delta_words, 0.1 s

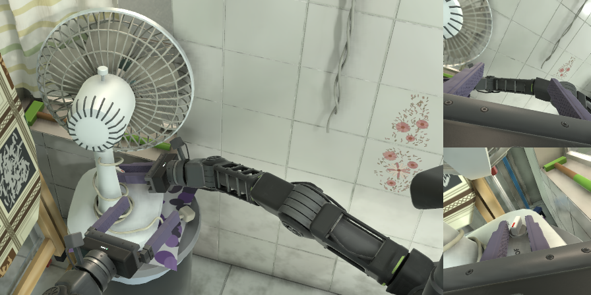R -230 1456 1220, -92 31 24, 31 22 93, 30. L -120 1140 859, 50 7 86, 84 -25 -47, 110. Camera 1928, 1 74 67, 100 -2 0

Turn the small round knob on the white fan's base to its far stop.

R right 0 cw 9 tipright 3 close 10 L right 0 tipaway 0
